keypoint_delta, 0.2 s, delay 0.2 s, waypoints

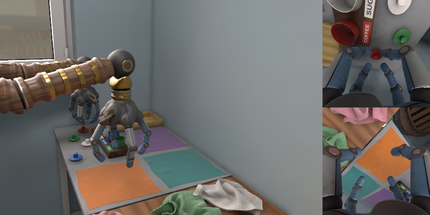R -111 402 799, 0 100 0, -46 0 89, 110, tips 0 -65 179, 65 0 178, 0 65 178, -64 0 179. L -366 481 1312, -8 99 15, -9 14 -99, 43, tips 0 31 178, 31 0 178, 0 -32 178, -31 0 178. Base. Camera 1341, 1 30 96, 100 -3 0

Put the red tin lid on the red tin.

R500500500501500495499501504t500500500i500500500m500500500r500500500 L478535533516498483510509473t500498501i498500501m500502501r502500501
